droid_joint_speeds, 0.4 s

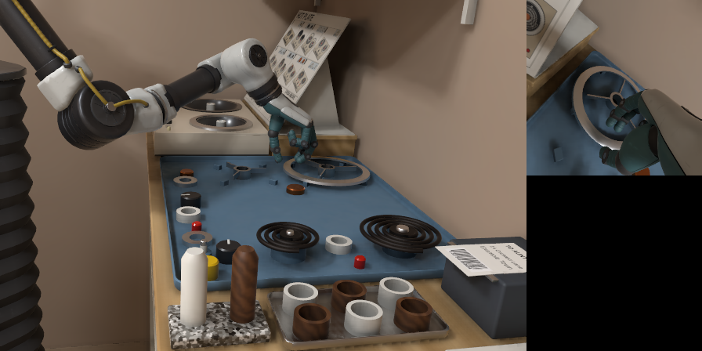R joints 17 28 89 4 -77 41, 505 -473 48, 1 0 -100, 75 -66 0, 28, tips 15 25 125, 23 68 125, 7 69 126, -10 40 66, -21 39 60. Torso joints 423. Base. Camera -422 -1060 369, 78 54 -32, 59 -81 6

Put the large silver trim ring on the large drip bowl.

[-0.02, -0.04, -0.11, -0.04, 0.12, 0.00, 0.78, 0.000, 0.016, 0.000, 0.000, -0.013, -0.002, 0.000, -0.015, 0.000, 0.000, 0.000, 0.000, 0.000, 0.000, 0.000, 0.000, 0.000, 0.000, 0.000]
